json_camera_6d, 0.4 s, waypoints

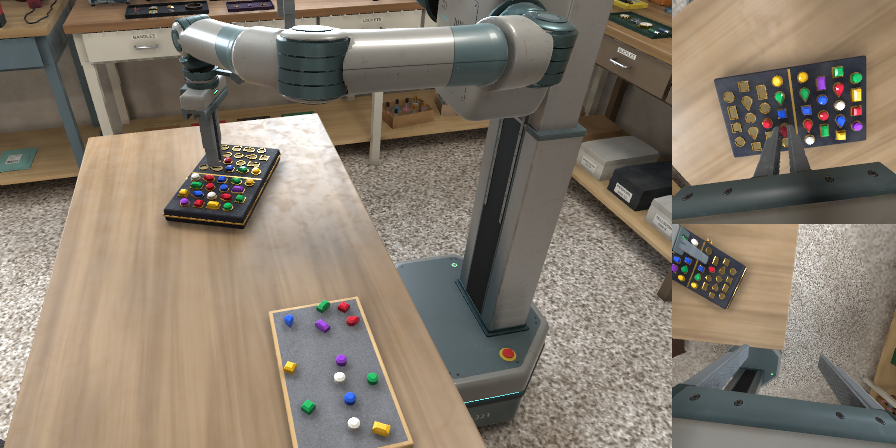R -122 -499 1274, 0 80 60, -21 -59 78, 128. L -263 -145 1135, 0 80 60, -18 59 -78, 13. Base. Camera 629, 0 -80 -60
{"right": {"position": [-0.122, -0.499, 1.274], "rotation": [-0.978, 0.127, -0.165, -0.208, -0.588, 0.781], "gripper": 0.128}, "left": {"position": [-0.263, -0.145, 1.135], "rotation": [0.985, 0.107, -0.139, -0.175, 0.595, -0.784], "gripper": 0.013}, "base": [0.000, 0.000, 0.000]}

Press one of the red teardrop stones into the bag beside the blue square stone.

{"right": {"position": [-0.122, -0.499, 1.275], "rotation": [-0.978, 0.127, -0.165, -0.208, -0.589, 0.781], "gripper": 0.128}, "left": {"position": [-0.262, -0.143, 1.133], "rotation": [0.985, 0.106, -0.139, -0.175, 0.595, -0.785], "gripper": 0.000}, "base": [0.000, 0.000, 0.000]}
